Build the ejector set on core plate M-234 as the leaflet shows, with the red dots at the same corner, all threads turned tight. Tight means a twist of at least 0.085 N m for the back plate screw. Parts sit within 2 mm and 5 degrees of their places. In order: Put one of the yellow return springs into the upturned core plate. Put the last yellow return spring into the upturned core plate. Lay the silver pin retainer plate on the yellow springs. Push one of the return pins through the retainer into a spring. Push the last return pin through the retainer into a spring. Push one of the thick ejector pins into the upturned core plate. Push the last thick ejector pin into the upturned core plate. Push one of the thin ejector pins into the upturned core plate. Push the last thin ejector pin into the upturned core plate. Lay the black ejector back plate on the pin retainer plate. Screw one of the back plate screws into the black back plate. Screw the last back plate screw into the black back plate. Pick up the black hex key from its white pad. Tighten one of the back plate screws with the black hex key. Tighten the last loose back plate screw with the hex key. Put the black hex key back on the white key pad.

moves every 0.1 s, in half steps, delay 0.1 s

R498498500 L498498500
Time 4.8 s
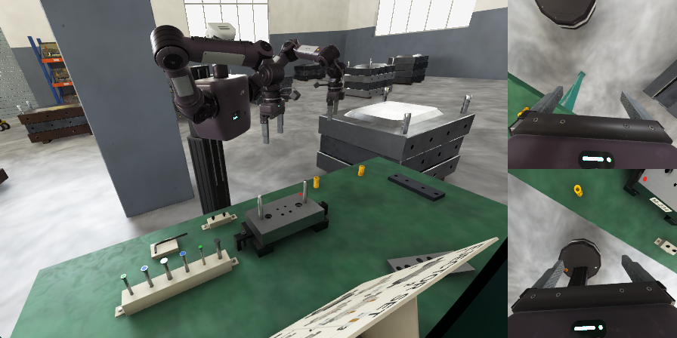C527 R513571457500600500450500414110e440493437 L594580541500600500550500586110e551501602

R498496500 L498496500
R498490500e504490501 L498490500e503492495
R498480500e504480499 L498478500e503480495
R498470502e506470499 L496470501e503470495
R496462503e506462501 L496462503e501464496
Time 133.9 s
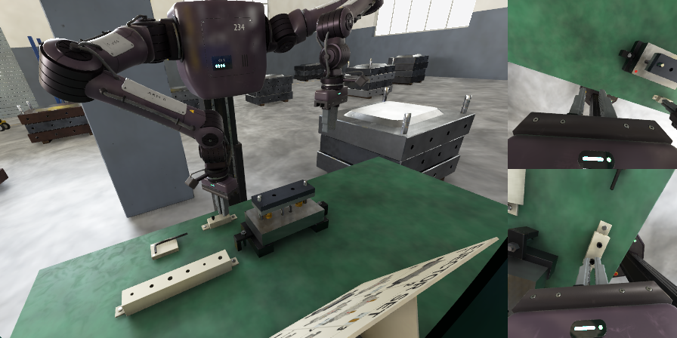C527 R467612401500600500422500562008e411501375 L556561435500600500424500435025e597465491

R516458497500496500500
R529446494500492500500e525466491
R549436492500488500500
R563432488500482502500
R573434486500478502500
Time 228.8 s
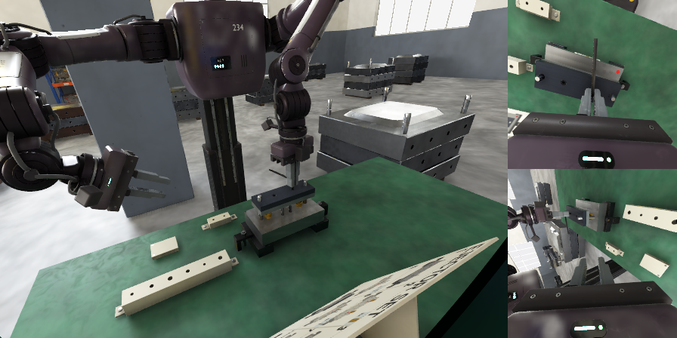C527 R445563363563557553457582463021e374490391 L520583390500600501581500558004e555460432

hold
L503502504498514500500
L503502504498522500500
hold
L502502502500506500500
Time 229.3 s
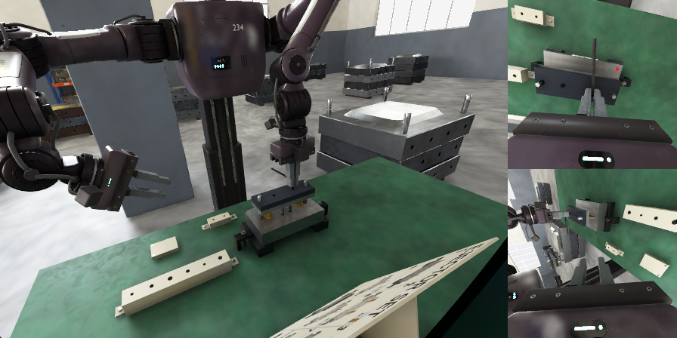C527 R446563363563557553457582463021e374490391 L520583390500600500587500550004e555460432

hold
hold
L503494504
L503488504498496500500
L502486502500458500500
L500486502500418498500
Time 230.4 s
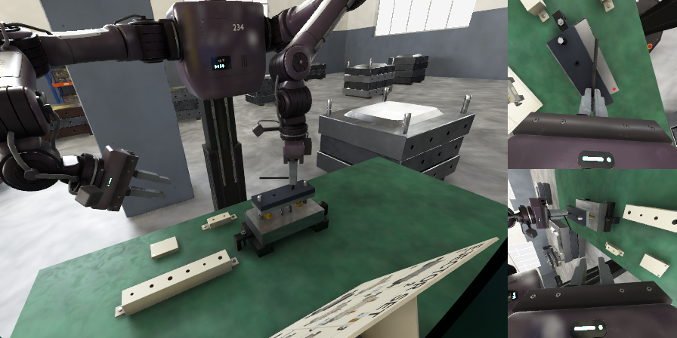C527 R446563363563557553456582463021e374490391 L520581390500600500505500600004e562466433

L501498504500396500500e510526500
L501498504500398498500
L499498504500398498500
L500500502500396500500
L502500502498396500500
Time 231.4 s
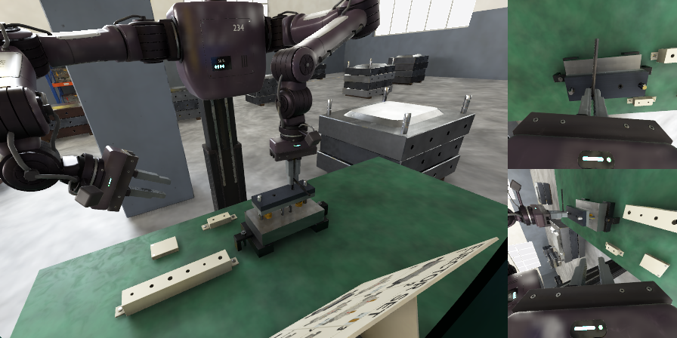C527 R446563363563557553456582463021e374490391 L520581390500600501406500465004e570483436

L501512504
L501508504
L501510504500500502500
hold
hold
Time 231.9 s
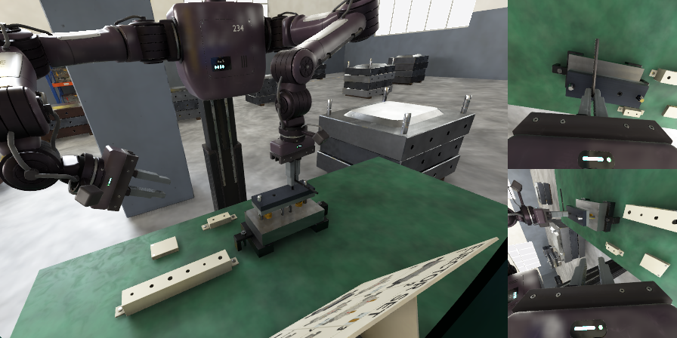C527 R446562363563557553457582463021e374491391 L520582390500600500414500449004e570485436

L501510504500524500500
L501510504500548500500
L501510504500556500500
L501510504500556500500
L501508506500556500500e491484494
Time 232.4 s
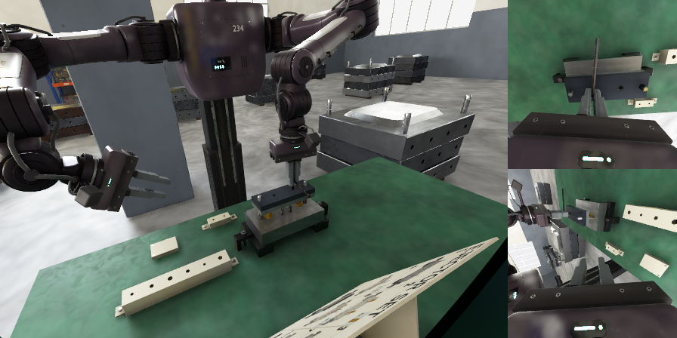C527 R446563363563557553457582463021e374491391 L520582390500600500402500478004e570483435

L501508506500556500500
L501508506500558500500
L501508506500558502500
L501508506502556502500
L501506506502556500500
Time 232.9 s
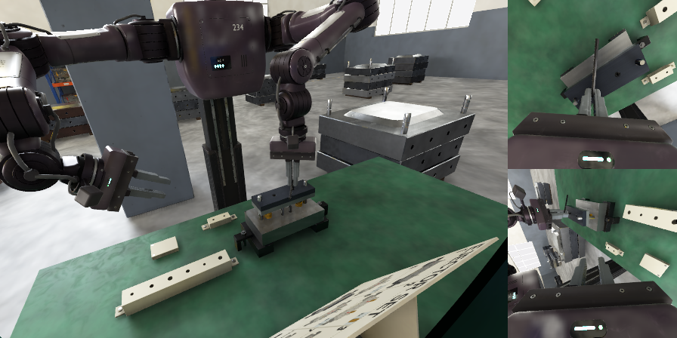C527 R445563363563557553456582463021e374490391 L520582390500600500404500530004e568479435

L501502506500558500500
L501502506500558500500
L501502506500558500500
L501498504500496500500
hold
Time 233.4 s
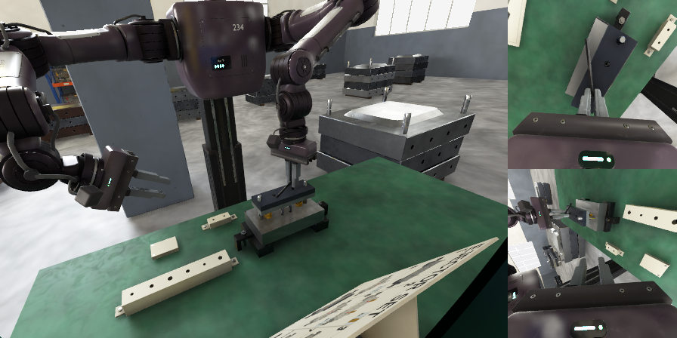C527 R446563363563557553456582463021e374490391 L520583390499600500427500568006e567475434

L500498502
hold
hold
L500498502498492500500
L500498502498484500500
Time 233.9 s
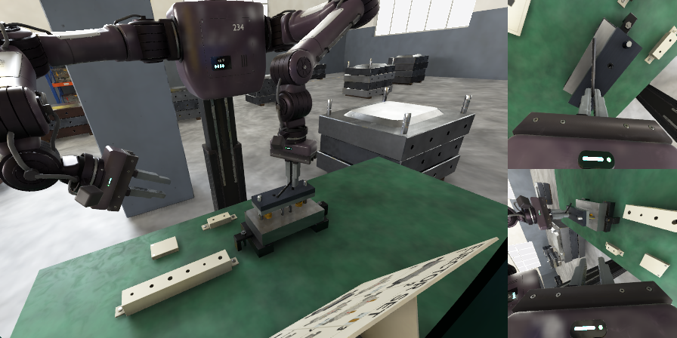C527 R446563363563557553457582463021e374490391 L520583390500600500419499559004e567476434

L500488502500488500500
L496478503500494502500
L481468508503486506500
L466466513506474511500
L450470514507460517500
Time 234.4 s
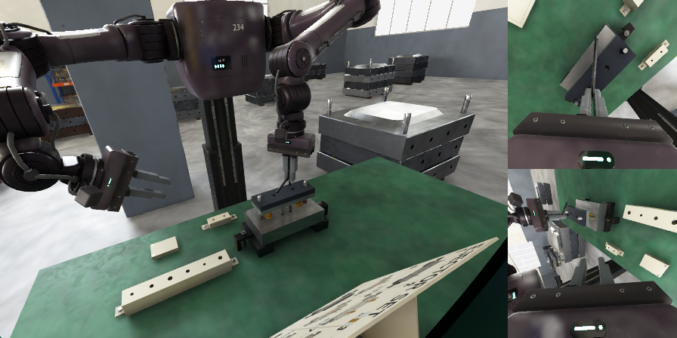C527 R446563363563557553457582463021e374490391 L517578391497600502412496546004e568476435

R505498505 L438478516507446525500
R521490512 L432484515506438529500
R541484521500500500503 L429486514502434532500
R559488529 L429488512498432533500e534548526
R572494535 L431490510494432534500e532548530
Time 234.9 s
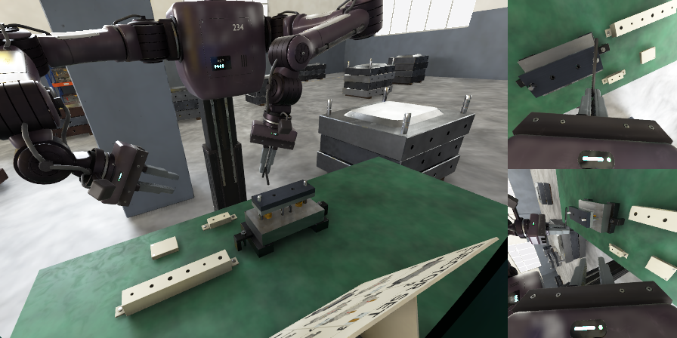C527 R452561365563557553456582463021e374491391 L498572394471596497405471493004e574483439

R583500539 L428490508490434533500
R589502539e521512484 L428490508487436529500
R590504541e527510482 L438490506486448523500
R585506540 L451494508489464516500
R569506531 L465496507494480509500
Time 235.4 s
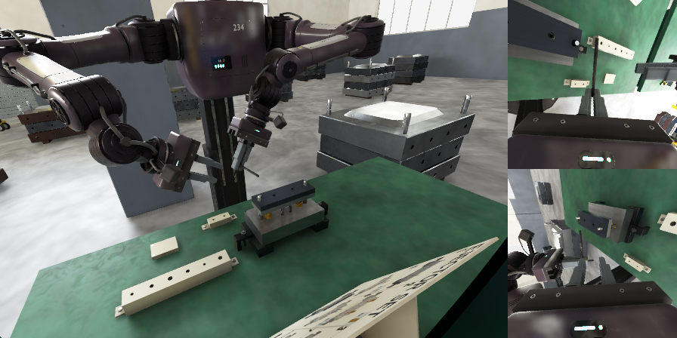C527 R475561375562557554456582463024e377494389 L480570395457584467432446450004e579496445

R549502523 L479496506496492503500
R532500516 L489498504
R518500511 L497498505500500500500
R509500506 L501498504
hold
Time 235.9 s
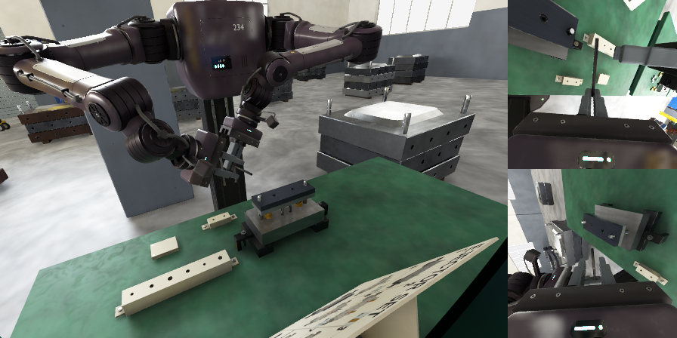C527 R485562379563557553457582463024e382497386 L476570396457582463437443447004e577499443

hold
hold
R508508511
R516516517500498502500
R520518520
R520516518502500502500
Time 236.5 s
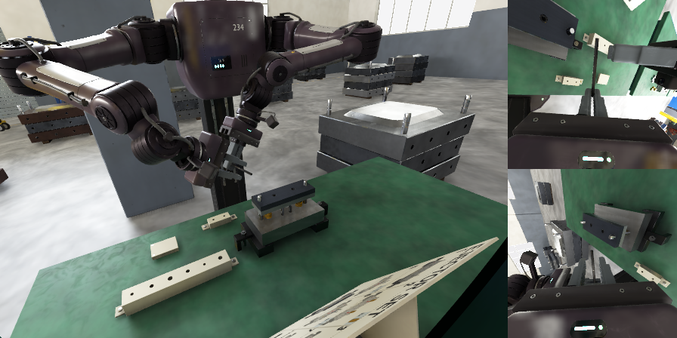C527 R487564381562557554456582463024e383498385 L476570396457582463437443447004e577499443

R518514517
R513510514
R506504509
hold
hold
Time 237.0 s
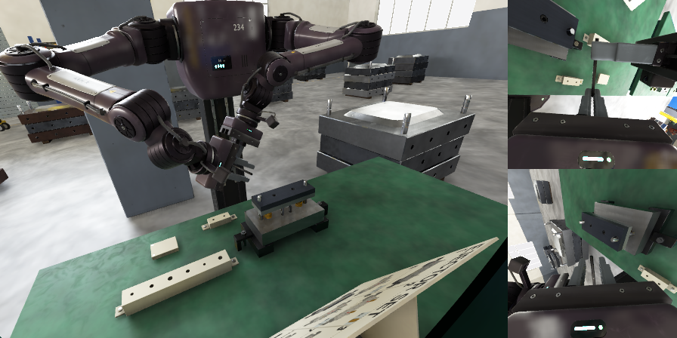C527 R491568384562557555456582464024e386501384 L476570396457582463437443447004e577499443

R501498504498500500475
hold
hold
hold
hold
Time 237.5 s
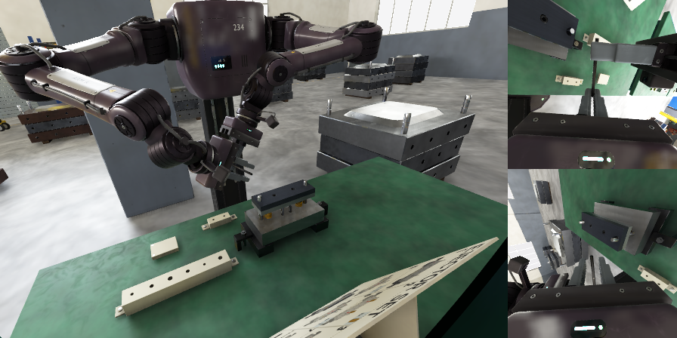C527 R491568384562557554456582464016e385501384 L476570396457582463437443447004e577499443

hold
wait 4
L500500502500498500520
hold
hold
hold
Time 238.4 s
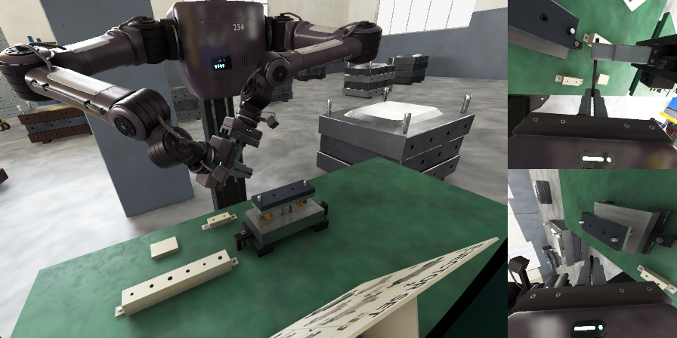C527 R491568384561557554456582463004e385501384 L476570396457582463437443447004e577499443

hold
L501498504
L510486508
L524466518
L548458527502500498500
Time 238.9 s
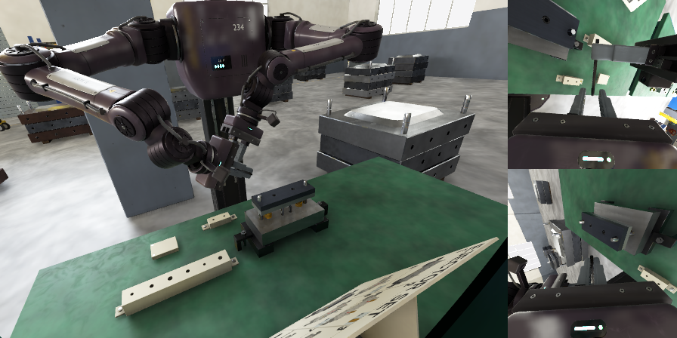C527 R491568384562557554456582464004e385501384 L477568397457582463437443447024e578499443

L576464534508502490500
L596476532513500485500
R502500502 L605490528515500483500
R486506503498496502500 L609496525517500480500e534466548
R462514505495490505500 L609498527517500480500
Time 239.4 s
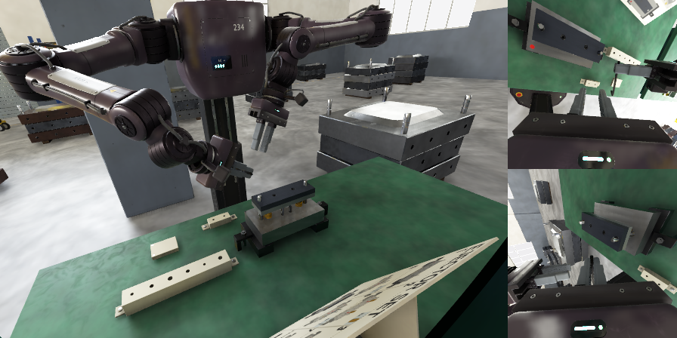C527 R491568384561558554456582463004e386501384 L501561404467590471431456442024e589489456

R440528506488478511500 L607498528517500482500
R424544509479462518500 L607496528517500482500
R420552508472452522500e540472474 L609496527517500480500e512474542
R424554505467448521500 L611498527517500480500e511460537
R427552502465448519500 L611496527517500480500e504450530
